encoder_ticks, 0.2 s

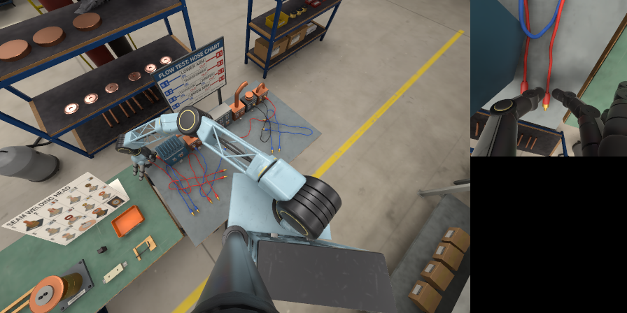R joints -50 94 59 53 -73 63 -55, 318 822 42, 0 0 -100, -91 42 0, 12, tips 0 -19 176, 30 124 157, 0 17 178, -30 119 162. Torso joints 784. Base. Head 5 68. Camera -3 210 1060, 38 4 -92, 10 -100 0
1481,3115,2716,2655,1214,2761,1427,12,0,-19,176,30,124,157,0,17,178,-30,119,162,784,0,0,2048,2110,2816

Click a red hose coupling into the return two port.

1474,3136,2717,2635,1204,2753,1421,13,0,-19,176,30,125,157,0,17,178,-30,123,158,784,0,0,2048,2108,2816
